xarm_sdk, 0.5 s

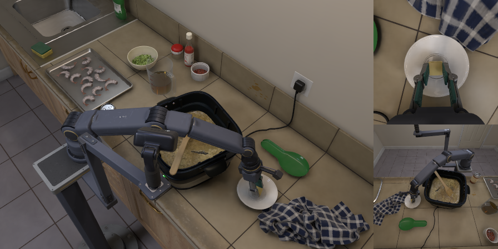R 491 -538 29, 10 -29 -95, -94 -34 0, 30. Camera -108 -825 1156, 42 47 -77, 74 -67 -1
arm.set_servo_cartesian([490.8, -537.8, 29.4, 180.0, -17.9, -70.0])
arm.set_gripper_position(269)

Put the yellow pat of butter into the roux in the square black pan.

arm.set_servo_cartesian([490.7, -537.5, 62.8, 180.0, -17.9, -70.0])
arm.set_gripper_position(263)
